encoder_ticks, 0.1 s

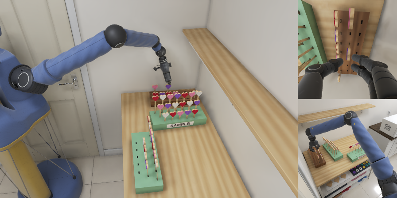R joints -41 131 11 80 -55 19 79, 799 -799 203, 13 -24 -96, 84 54 -1, 22, tips 0 -23 176, 15 22 178, -15 21 178. Torso joints 698. Base. Camera -530 -1324 1119, 70 37 -61, 47 -88 0
1586,3540,2178,2963,1422,2268,2947,22,0,-23,176,15,22,178,-15,21,178,698,0,0,2048

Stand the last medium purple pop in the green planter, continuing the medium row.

1586,3537,2179,2966,1429,2261,2945,22,0,-23,176,15,21,178,-15,22,178,698,0,0,2048
